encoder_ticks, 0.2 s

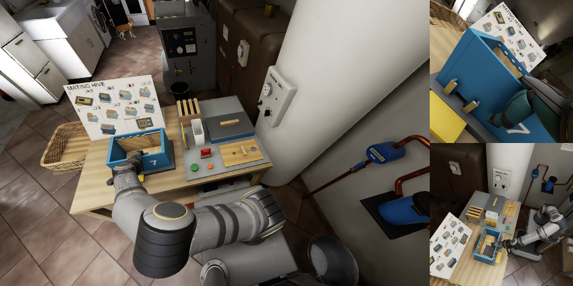R joints -100 50 -51 98 -15 24 81, 402 393 82, 18 1 -98, 98 2 18, 36, tips 12 15 104, 17 63 105, 3 63 105. Torso joints 533. Base. Camera 10 143 695, 56 -14 -81, -24 -97 0
906,2621,1467,3162,1877,2327,2969,36,12,15,104,17,63,105,3,63,105,533,0,0,2048

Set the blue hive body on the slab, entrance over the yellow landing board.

901,2605,1460,3164,1872,2336,2962,35,12,15,104,17,63,105,3,63,105,533,0,0,2048
